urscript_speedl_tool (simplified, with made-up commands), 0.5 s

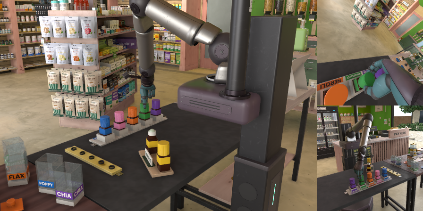R -70 470 1495, 0 100 -1, -3 1 100, 33, tips 14 23 124, 25 71 125, 7 71 125, -9 41 57, -21 41 52. Base. Camera 582, 0 30 95, 100 0 0

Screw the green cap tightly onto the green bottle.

speedl(in_tool([0.000, -0.002, 0.001, 0.01, 0.01, 1.48]), a=5)
rq_move(206)
set_thumb([0.003, 0.000, 0.000])
set_index([0.000, 0.000, 0.000])
set_middle([0.000, 0.000, 0.000])
set_ring([-0.002, 0.001, -0.001])
set_little([-0.001, 0.003, -0.003])
set_base([0.000, 0.000, 0.000])
